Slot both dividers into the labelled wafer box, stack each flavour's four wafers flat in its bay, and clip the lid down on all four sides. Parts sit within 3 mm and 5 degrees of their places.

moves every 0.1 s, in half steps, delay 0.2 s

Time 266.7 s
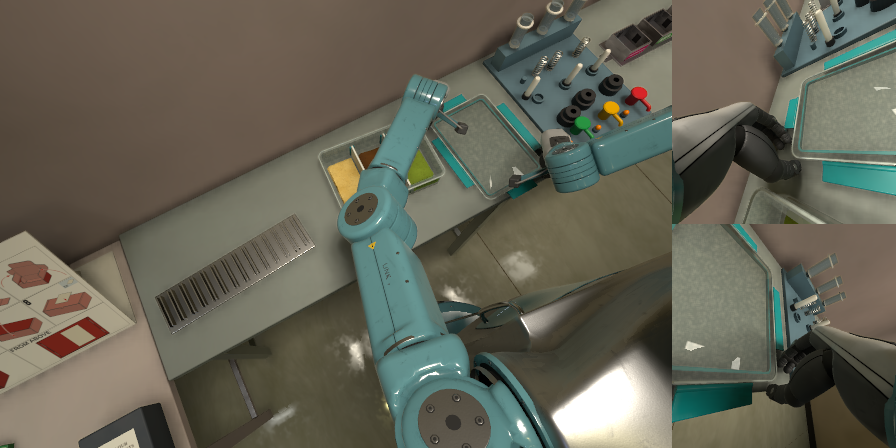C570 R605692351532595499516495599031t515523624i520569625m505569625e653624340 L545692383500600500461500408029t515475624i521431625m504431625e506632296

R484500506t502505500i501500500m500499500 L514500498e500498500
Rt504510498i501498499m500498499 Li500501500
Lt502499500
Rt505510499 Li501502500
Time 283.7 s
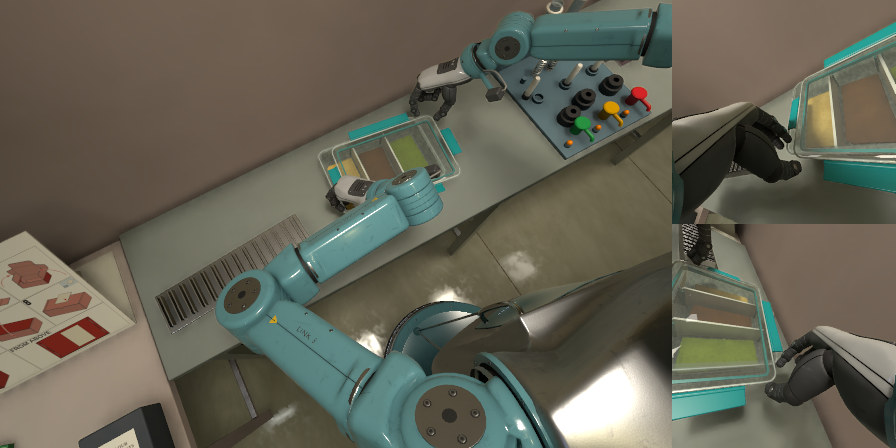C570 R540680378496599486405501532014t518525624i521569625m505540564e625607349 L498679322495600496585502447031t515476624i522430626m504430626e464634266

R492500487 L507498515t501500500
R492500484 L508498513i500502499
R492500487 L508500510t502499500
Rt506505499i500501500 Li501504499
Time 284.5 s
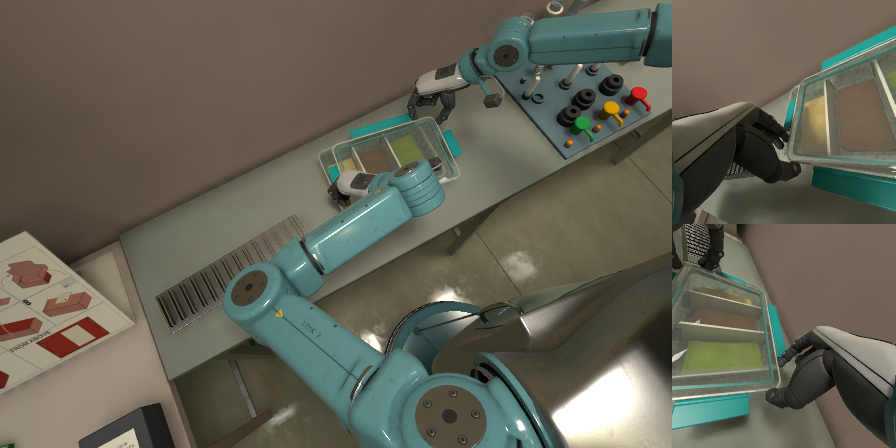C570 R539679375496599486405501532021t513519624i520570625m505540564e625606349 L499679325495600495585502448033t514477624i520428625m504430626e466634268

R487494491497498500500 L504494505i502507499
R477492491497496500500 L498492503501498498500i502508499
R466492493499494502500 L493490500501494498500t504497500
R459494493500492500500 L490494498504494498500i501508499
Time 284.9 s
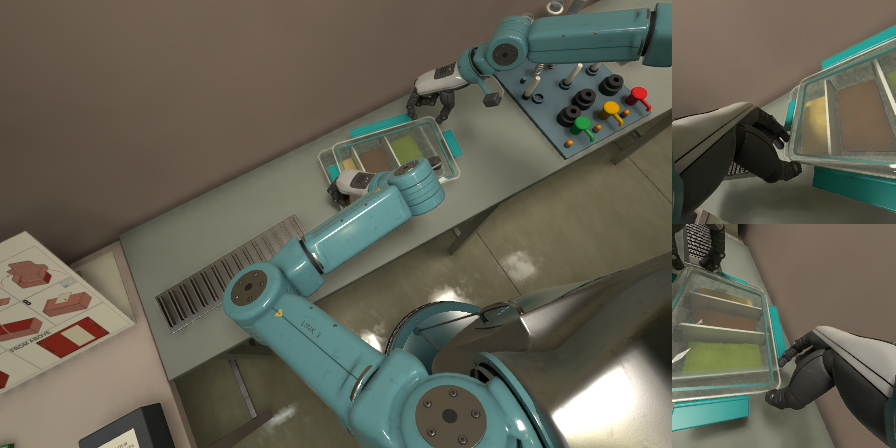C570 R537679375497599486405501531023t513517625i520570625m505540564e624606349 L498678325495600494586501449033t514477625i521429625m504430626e465634268

R456496493500490500500 L488498499504494498500i501508499
R461498492499492502500 L492498501t504496500i501508499
R471500492499494502500 L496498502501498498500i501508499
R481500492 L502496504t504495499
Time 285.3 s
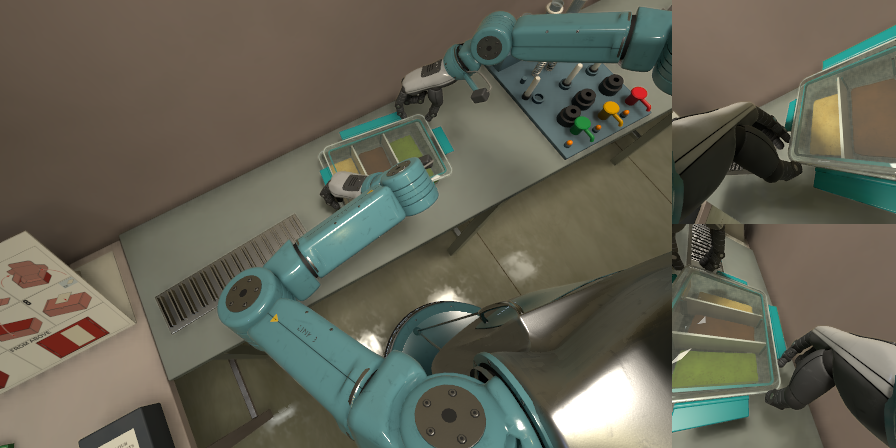C570 R531678376498599487403502525023t512517625i520570625m505540564e616609347 L494678323496600495589501454033t515478625i521429626m504430626e464634266

Lt504494499i501508498
Li501509498
hold
Lt503493499i501509498
R490500490497500500500 L505498506502500497500
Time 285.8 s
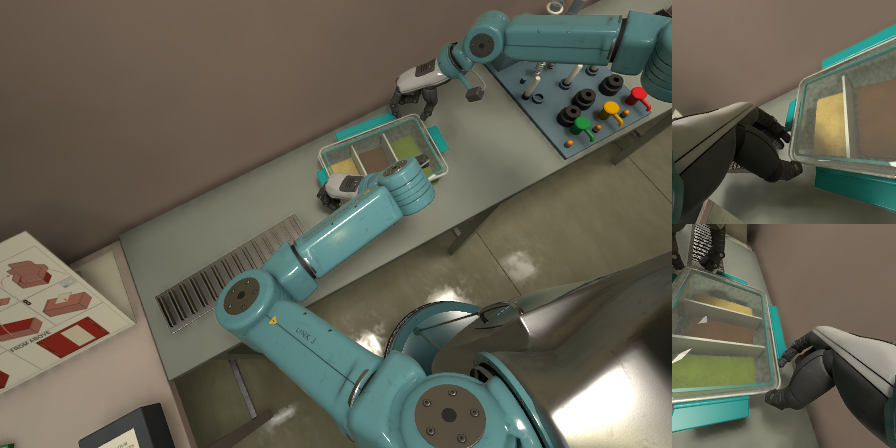C570 R530678376498599487403501524023t512517625i520570625m505540564e614609347 L494678323496600494589501455033t515477625i521430626m504430626e464634266

R487502491496500499500 L504500508t503493498
R487508491 L503506510501502496500i501509497
R487512491 L504510508t504493498
R490514490497498500500 L505510506
R491512489 L505510506t504492499
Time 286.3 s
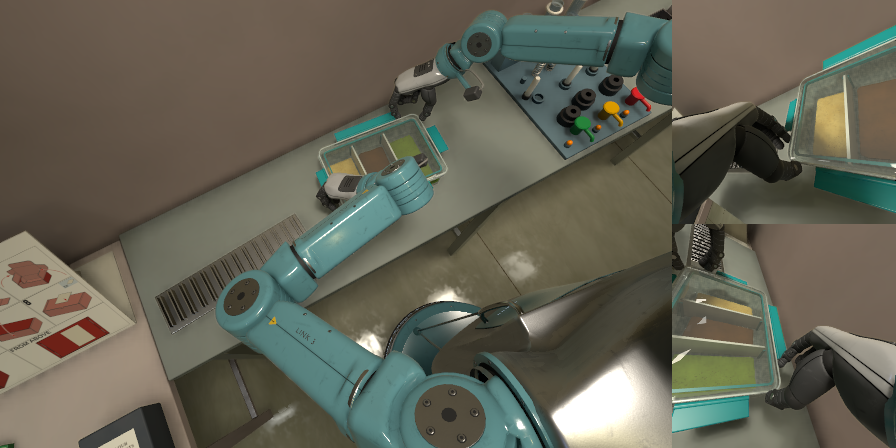C570 R529679377499599486403503524023t512517625i520570625m505540564e612611346 L493679323497600493589500455032t515477624i521430626m504430626e464634265

R491506489497500500500 Lt503495499i500507498
R491504489 L508502506t501495499i500504499m500502499
Lt501492499m501504499
Lt502490498i500507499
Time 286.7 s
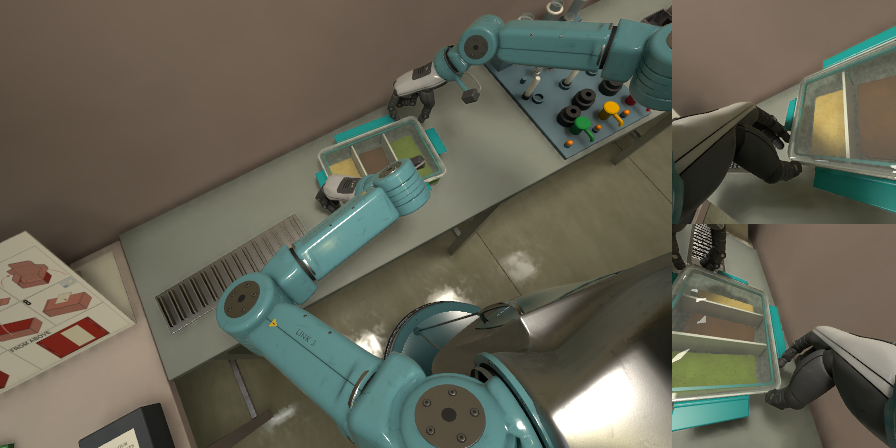C570 R529681377499599485403503523023t512517625i520570625m505540564e611612346 L493681323497600494589500455032t515477624i521430625m504430626e464634265

Lt503489498i500509499m500503499
R493504495t504504500 L504502498t502495499i500505499m500500499
R498504506t500499500 L501502488t500501500i501501499m499498500
R502502514i500501500 L497500480t500503500i501499500m500497501
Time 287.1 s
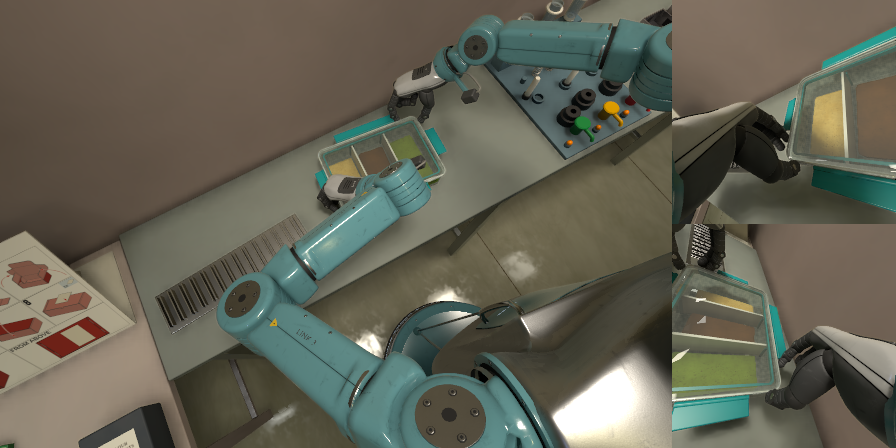C570 R529681377499599485403503523023t512517625i520570625m505540564e611612345 L493681323497600494589500455029t513474624i520428625m504434624e464634265

R506498519t499498500i500502500m500501501 L492496480t500504500i500498500m500496501
R502486514501504498500t500497500i500505500m500500511e498484503 L498484486502504501500t500506500i500495500m500493500e489488495
R494472501500510497500t501493499i500510500m500508536e501466508 L510468497505508503500t501506500i500495500m500492500e493484507
R484462489497520493500t502489499i500514500m499521546e499454509 L524462507510516507500i500497500
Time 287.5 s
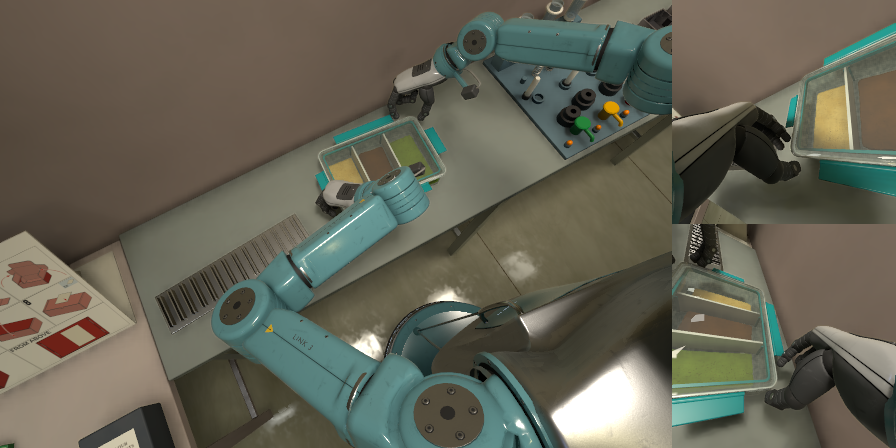C570 R529681380499599484403503524025t512516625i520571625m505540565e610612345 L492680320498600495589500454034t514477624i521427625m504430625e461634262

R473462479498532489500t502485500i501517500m498539544 L538468515516526511500t501503501
R465470470498540486500t502484500i501517500m496538526 L546478518518532515500
R460484467496546485500t501490500m500533513 L549488517520536517500
R457494467497548483500t501496500i500506500m500523505 L551494518523538516500
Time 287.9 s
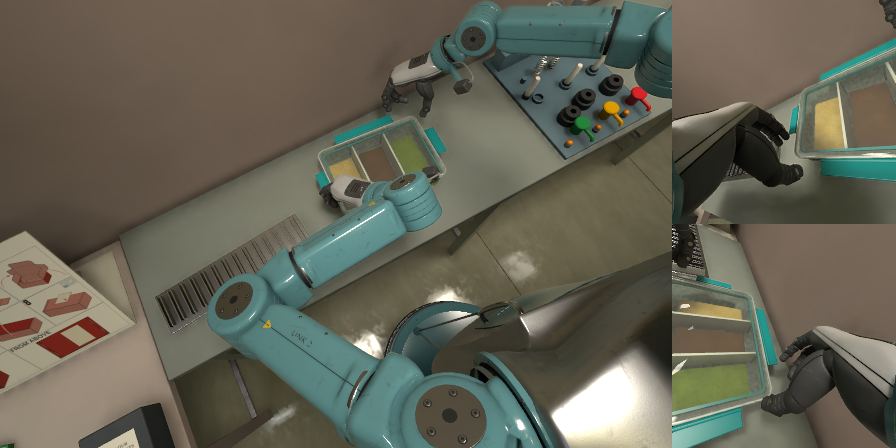C570 R525673377503599483409509540060t514502624i521588625m504566617e607601346 L498673322491599505581510442044t515483624i521423625m504424625e462632265

R457494467497550483500m501514502 L551496521523538516500
R457494467497550483500t500501500m501507501e435492467 L552498520523538516500e510498514
R459494468496550485500e436514462 L551498518523536516500e507496515
R460498467498548486500m500502500e437524458 L545500517520534514500
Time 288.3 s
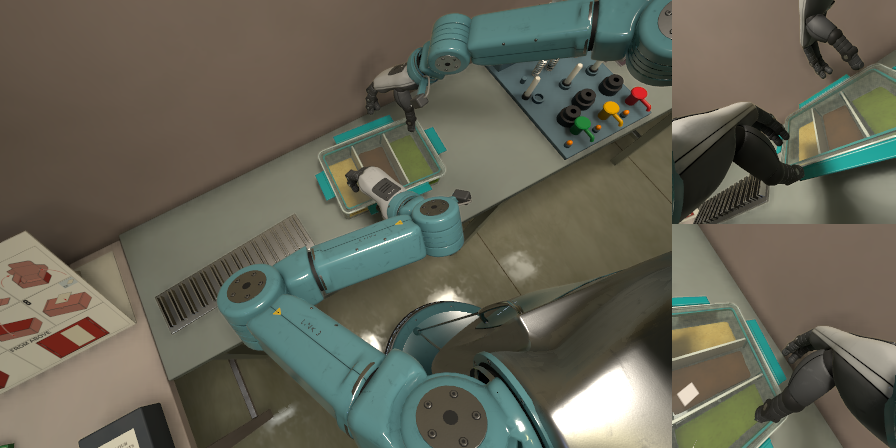C570 R516672369508597479430520569086t515496624i521597625m504595625e593595340 L509672327483595524560530426045t515483625i521423625m504423625e465633269

R463498472498542486500e437528451 L538504515518530513500
R472504478498532489500e448530452 L528508512513522509500
R485512487499518494500e465526466 L519512508508514506500
R495514494500508497500e484518481 L512512504506508502500
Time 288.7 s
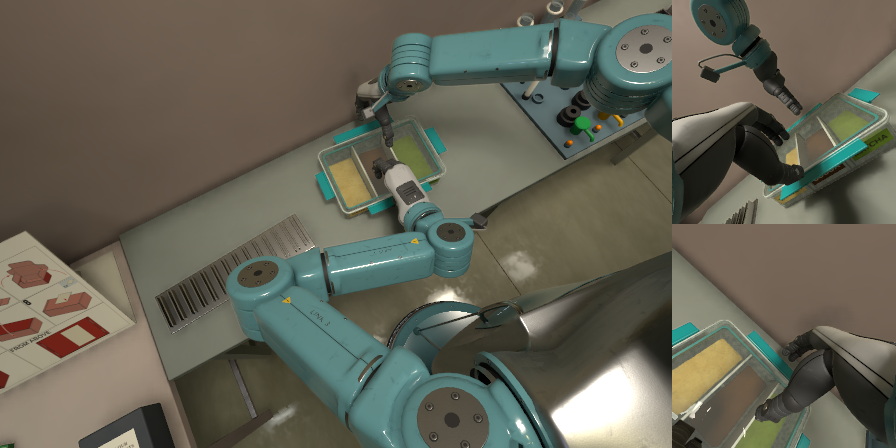C570 R508671363511596474458528586086t515496624i521597625m504597625e580601331 L518672331481589542537546420045t515483625i521423625m504423625e466633271

L504508501
hold
hold
R500500500
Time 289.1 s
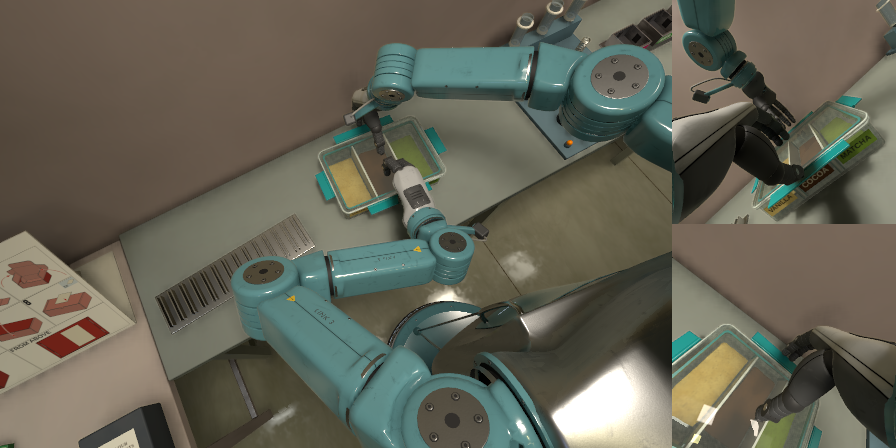C570 R507673361511595472464530589086t515496624i521597625m504598625e578603328 L520674332481587546532550419045t515483625i521423625m504423625e467633271

R500506500 L500504500
R501516498500498500500 L502514501497498500500
R500524497 L502520501
R500526500 L501524498
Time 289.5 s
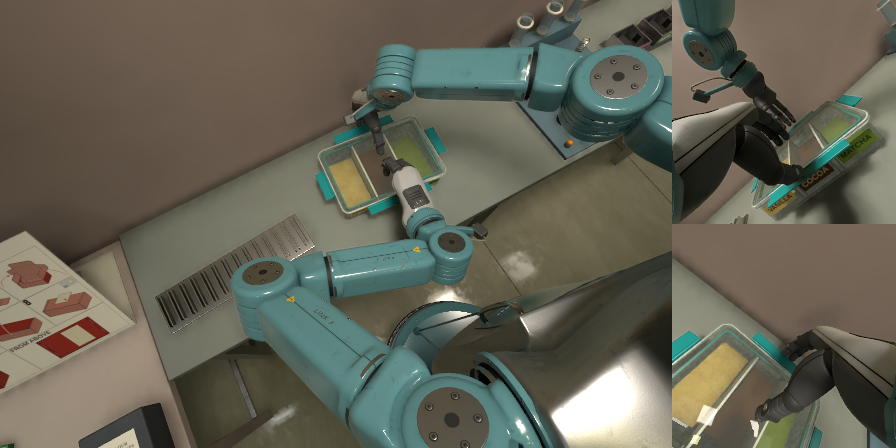C570 R507674361511596473464529588086t515496624i521597625m504598625e578604328 L520675332481587545533549419045t515483625i521423625m504423625e467634271

R500524500 L500522500
R501518498e502520497 L499518502
R502514494e507518500 L497514505
R503508492e511510508 L497510508
